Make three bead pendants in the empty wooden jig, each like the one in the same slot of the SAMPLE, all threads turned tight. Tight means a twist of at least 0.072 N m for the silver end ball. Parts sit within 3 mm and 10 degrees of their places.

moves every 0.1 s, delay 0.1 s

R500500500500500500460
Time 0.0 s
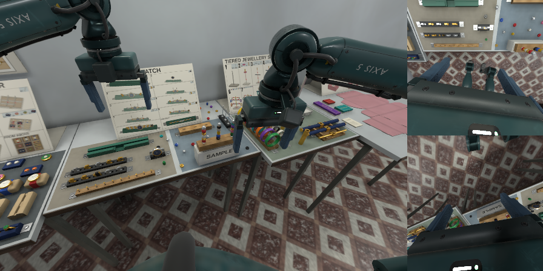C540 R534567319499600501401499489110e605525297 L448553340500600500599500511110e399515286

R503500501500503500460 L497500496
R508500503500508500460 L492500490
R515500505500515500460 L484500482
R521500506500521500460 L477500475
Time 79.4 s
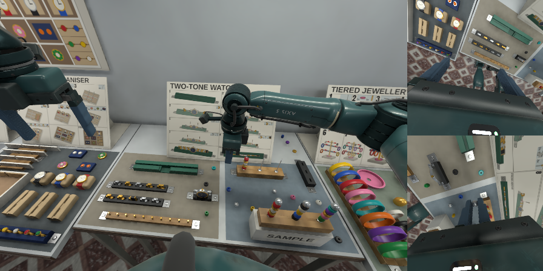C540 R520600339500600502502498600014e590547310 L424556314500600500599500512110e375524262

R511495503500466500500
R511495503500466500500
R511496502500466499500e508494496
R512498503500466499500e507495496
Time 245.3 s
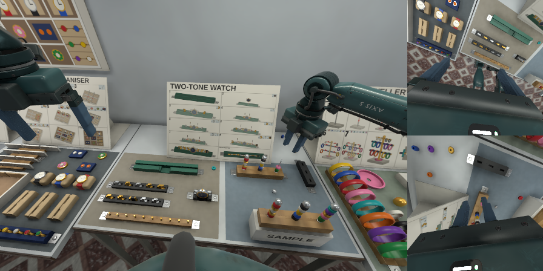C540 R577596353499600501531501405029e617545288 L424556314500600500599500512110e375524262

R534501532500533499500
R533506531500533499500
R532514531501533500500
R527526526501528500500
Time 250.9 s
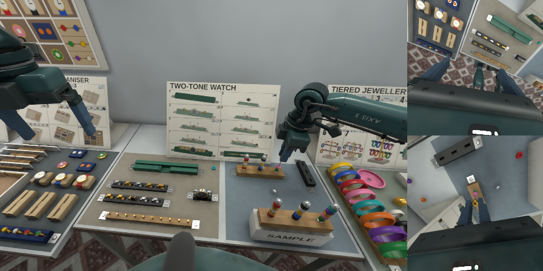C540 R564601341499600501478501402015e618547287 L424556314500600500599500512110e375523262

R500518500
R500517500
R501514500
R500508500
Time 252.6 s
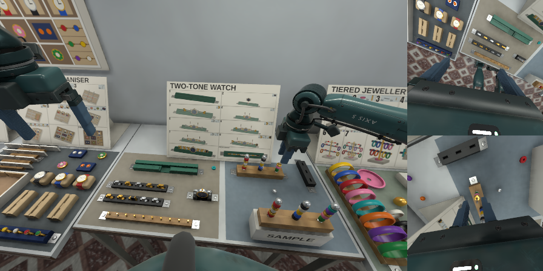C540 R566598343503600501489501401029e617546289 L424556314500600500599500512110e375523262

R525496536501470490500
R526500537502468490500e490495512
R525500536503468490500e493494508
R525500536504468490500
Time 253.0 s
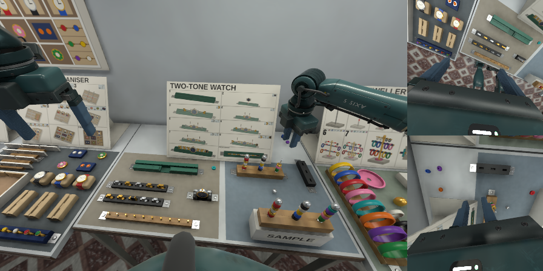C540 R577596358516599507533501406029e612544294 L424556314500600500599500512110e375523262

R524500537506468491500
R524500537507468492500
R524506537507468493500
R523515536508469493500
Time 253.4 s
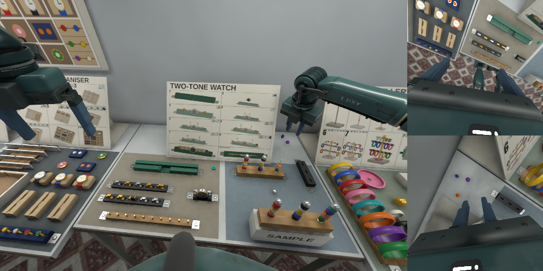C540 R587595374521595524573501432029e612544295 L424556314500600500599500512110e375523262

R519526530508474495500
R513536520506483497500
R507536510503490499500
R502529504
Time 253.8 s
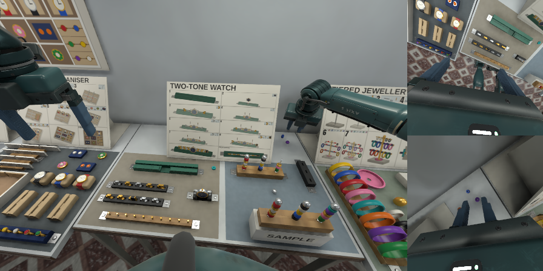C540 R594608386517591539591500459029e612549294 L424556314500600500599500512110e375523262

R500518501501498500500
hold
hold
hold
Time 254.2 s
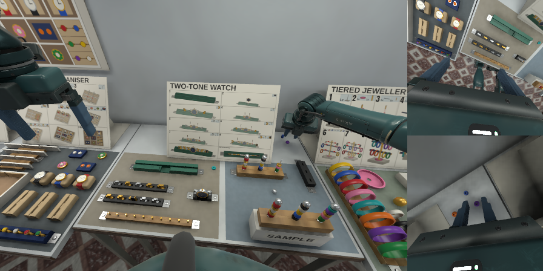C540 R594614386516590540593501462029e611551294 L424556314500600500599500512110e375523262

hold
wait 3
R500509499
R500518499500500499500
R500521500
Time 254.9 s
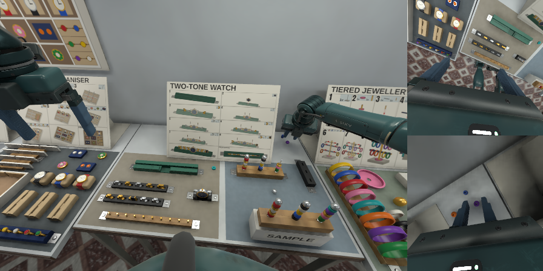C540 R594618386516590540593500462029e611553295 L424556314500600500599500512110e375523262

R500517501
R501510500
hold
hold
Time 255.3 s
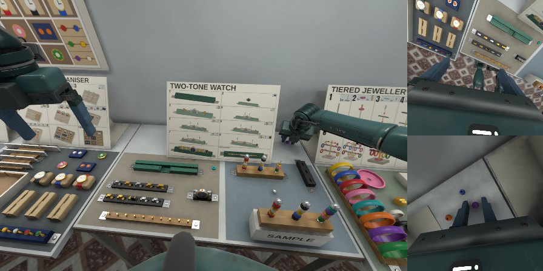C540 R594622386516590540593500462029e610554295 L424556314500600500599500512110e375523262

hold
R500500500500500500482
hold
hold
hold
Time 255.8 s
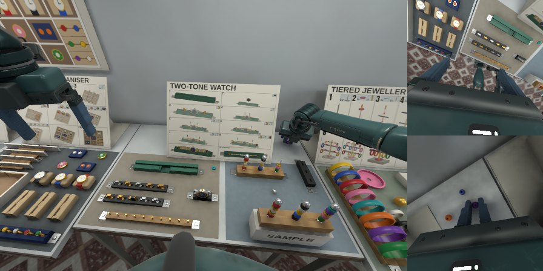C540 R594622386516590540593500462015e610554295 L424556314500600500599500512110e375523262

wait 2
R499495500
R499487500e502491500
R500476500
R500465499
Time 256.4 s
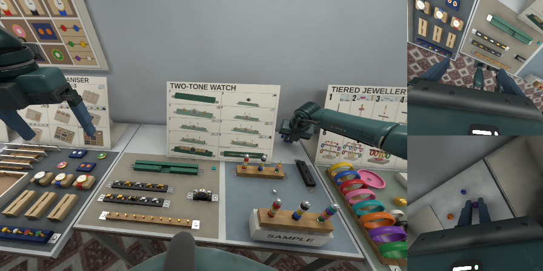C540 R594618386517590540593500462015e611551295 L424556314500600500599500512110e375524262

R496458493
R490456485
R484463476
R477476467
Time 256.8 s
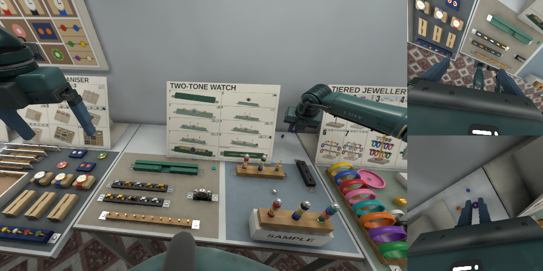C540 R591600381516590541593500462015e616545290 L424556314500600500599500512110e375523262

R473488460
R471496457
R471500457
R471502457
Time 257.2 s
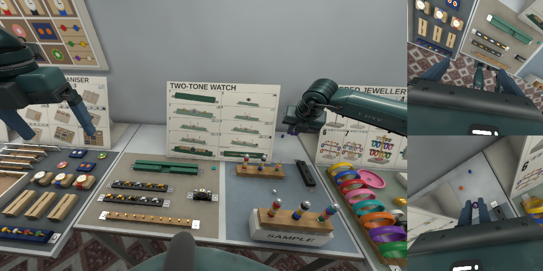C540 R579595364517590541593500462015e620544284 L424556314500600500599500512110e375523262

R472502459
R474501462e502498497
R478501469e499497501
R484501477
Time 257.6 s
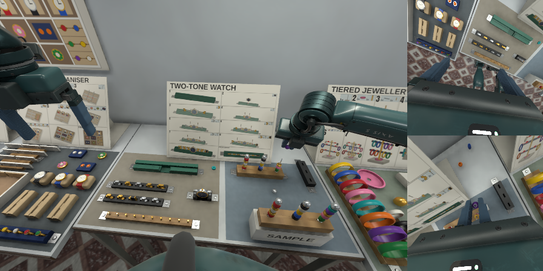C540 R568596347517590540593500462015e621544282 L424556314500600500599500512110e375523262

R491502486
R496501495
hold
hold
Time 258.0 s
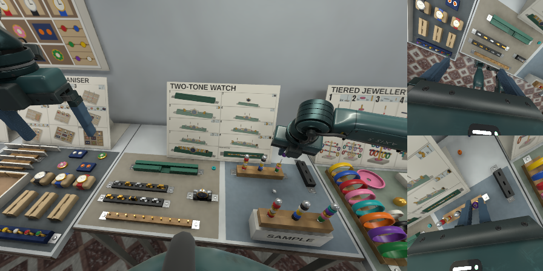C540 R565596342516590540593500462015e621544283 L424556314500600500599500512110e375524262

hold
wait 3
R500505500
R500510500500500501500
R500511500
